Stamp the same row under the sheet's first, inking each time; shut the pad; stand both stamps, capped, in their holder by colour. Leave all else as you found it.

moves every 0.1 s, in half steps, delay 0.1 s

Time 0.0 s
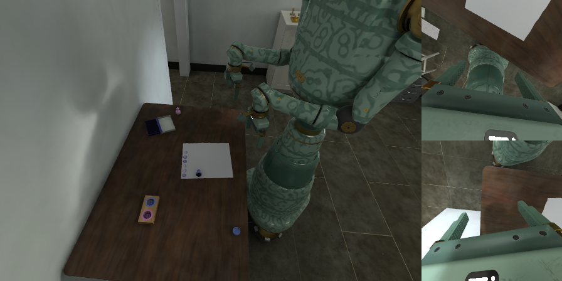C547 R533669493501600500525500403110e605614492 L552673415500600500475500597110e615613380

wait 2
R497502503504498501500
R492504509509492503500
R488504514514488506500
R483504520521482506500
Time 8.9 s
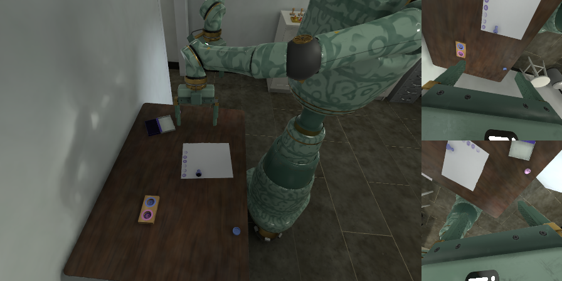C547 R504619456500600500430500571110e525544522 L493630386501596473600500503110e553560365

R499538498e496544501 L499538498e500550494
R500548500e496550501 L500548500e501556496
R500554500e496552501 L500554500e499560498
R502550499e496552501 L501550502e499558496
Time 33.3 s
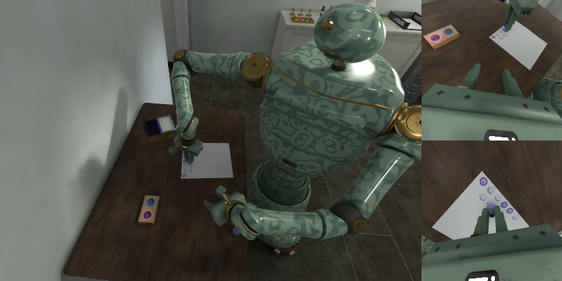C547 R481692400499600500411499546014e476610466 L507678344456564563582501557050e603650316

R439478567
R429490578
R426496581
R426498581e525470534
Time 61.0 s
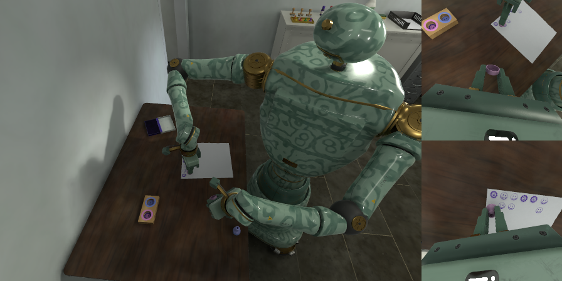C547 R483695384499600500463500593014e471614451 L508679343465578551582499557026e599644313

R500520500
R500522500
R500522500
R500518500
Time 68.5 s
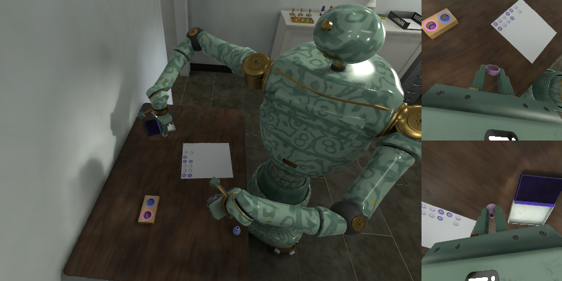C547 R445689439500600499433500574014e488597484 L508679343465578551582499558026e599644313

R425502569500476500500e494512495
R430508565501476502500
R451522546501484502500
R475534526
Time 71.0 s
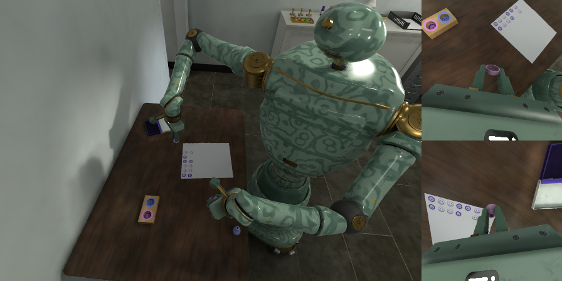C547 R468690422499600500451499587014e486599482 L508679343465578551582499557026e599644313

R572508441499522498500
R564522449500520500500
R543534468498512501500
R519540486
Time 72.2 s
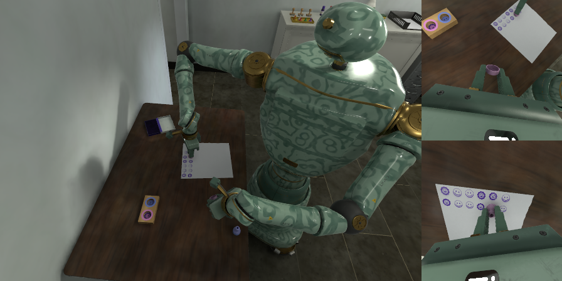C547 R482699411499600500463500593014e479606472 L508680343465578551582499558026e599644313

R502454493
R506446484498498499500
R516448456484486490500
R524450426469472480500
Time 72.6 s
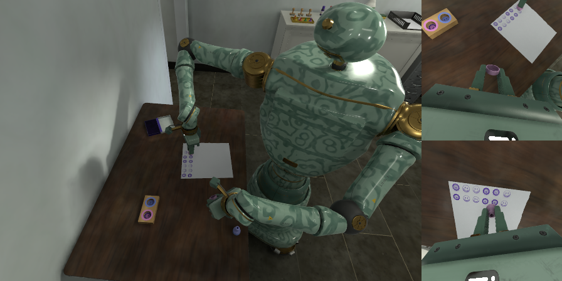C547 R484689406502600495459506591014e480603474 L508679343465578551582499557026e599644313

R528452406460464479500
R532456398456462480500
R533456394453464483500
R531456395451466483500
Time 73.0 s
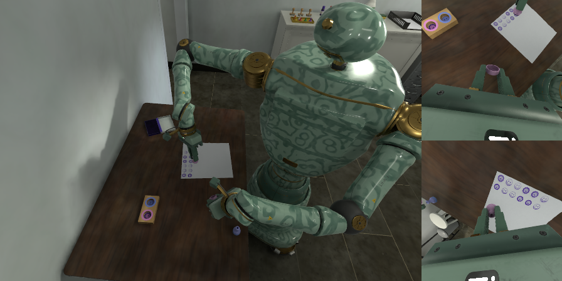C547 R490679384522592468440539570014e478605470 L508679343465578551582499558026e599644313

R532456397448468486500
R532454397447470491500
R532456398445470491500
R531462403446474493500e482518453
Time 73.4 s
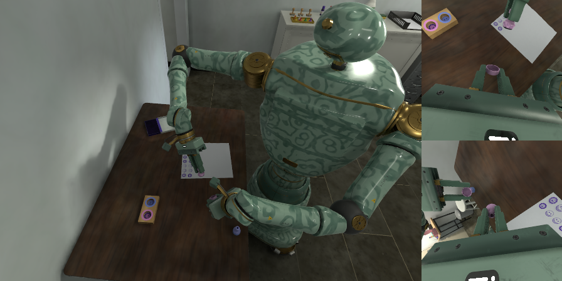C547 R497670362539572443431564534014e474608462 L508679343465578551582499558026e599644313

R526482427463486496500
R521500452
R513506475
R507506489498500501500
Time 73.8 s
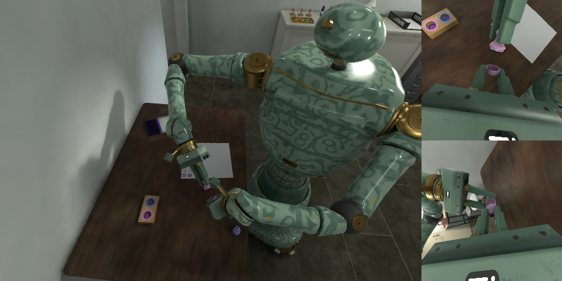C547 R501668350544562435431569519014e472611454 L508679343465578551582499557026e599644313

R503504497
hold
R502500499
hold
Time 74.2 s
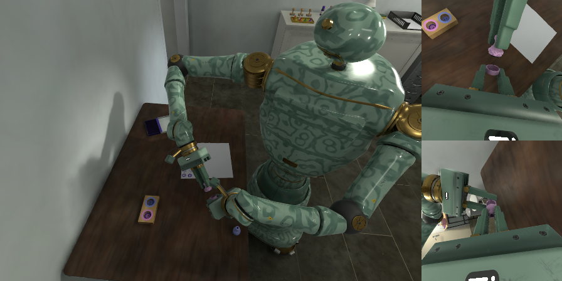C547 R501669350544561435430569518014e472612454 L508679343465578551582499557026e599644313

hold
hold
R510506493
R518514484
R516518483
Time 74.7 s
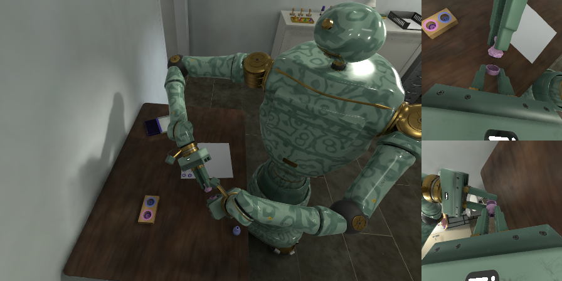C547 R503670348544561435430570518014e471613451 L508679343465578551582499557026e599644313

R514516485
R511514486
R511512486
R509510489
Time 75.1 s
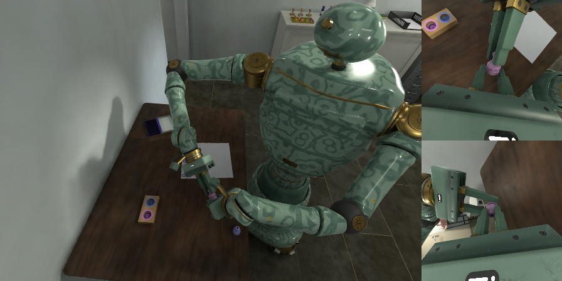C547 R505674345544561435430570518014e470615447 L508680343465579551582499558026e599644313

R511510488
R513512488500498500500
R513512488
R510510491
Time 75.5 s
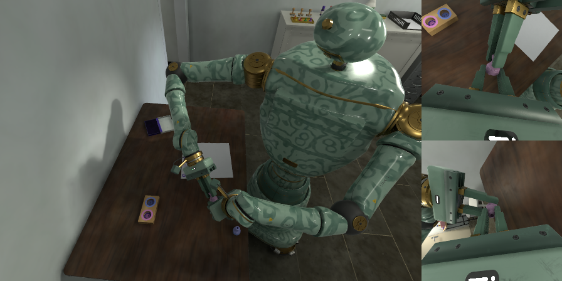C547 R506675343544562435430569518014e470616445 L509681342466580550582499558027e600644313

R508508493
hold
hold
R504502499
R501496504
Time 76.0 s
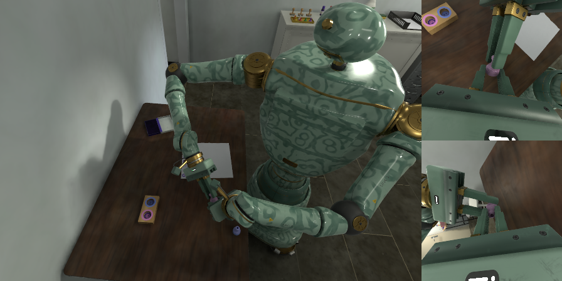C547 R506675343544562435430569518014e470616445 L509681342466580550582499558026e600644313

R500494506
R499494504500500500526
hold
R501498502
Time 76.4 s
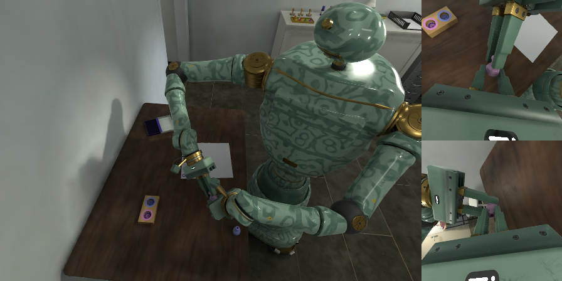C547 R506674344544562435430569518039e470615447 L508679343465579551582499557026e599644313

hold
hold
hold
R490488516
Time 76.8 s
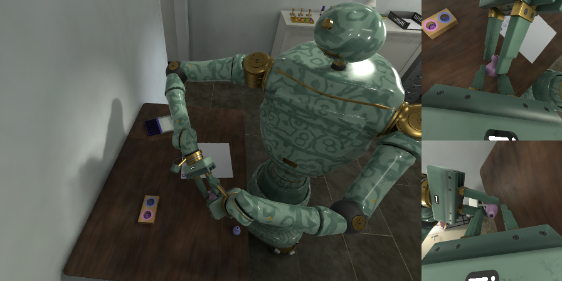C547 R506674344544562435430569518040e470615447 L508679343465578551582499557026e599644313

R479480535502502499500
R468482562511516497500
R460494583522530491500
R457504594530538489500
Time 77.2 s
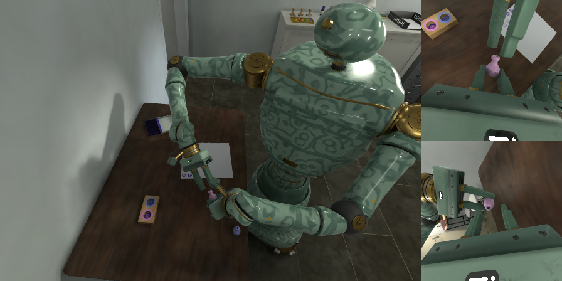C547 R500671354540565435433569528040e473610460 L508679343465578551582499557026e599644313

R458514598532544488474
R460518596530546489500
R460518596526546490500
R460518598524548491500e547470567
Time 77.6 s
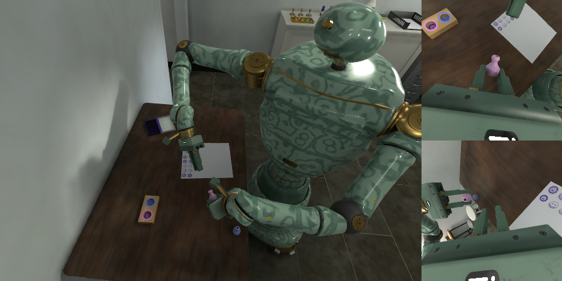C547 R491674375526576440455564562014e482602476 L508679343465578551582499557026e599644313

R460518598524550491500e550472562
R460516598522550491500e553472557
R458516598521550494500
R458516598517550495500
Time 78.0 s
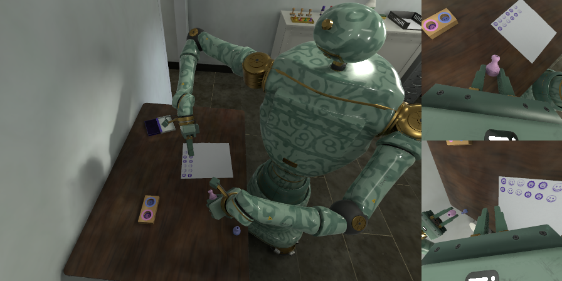C547 R483677395512583446483555582014e491597486 L508679343465578551582499557026e599644313

R458518598515554495500
R458516598513554496500
R459516600512554498500
R458516598510554499500e548488529
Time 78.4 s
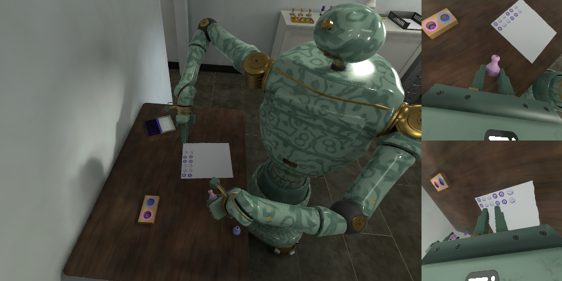C547 R473681419493589456524545586014e504589496 L508679343465578551582499557026e599644313

R458514598508554500500
R459514600505554503500
R459514600503554503500
R458514598501556504500
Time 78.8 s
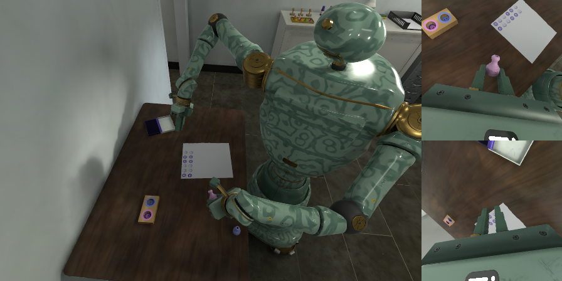C547 R464685441476591466557541571014e515588502 L508679343465578551582499557026e599644313

R458514598500556506500
R460516596498556507500
R464518588496554507500
R475524562497534505500
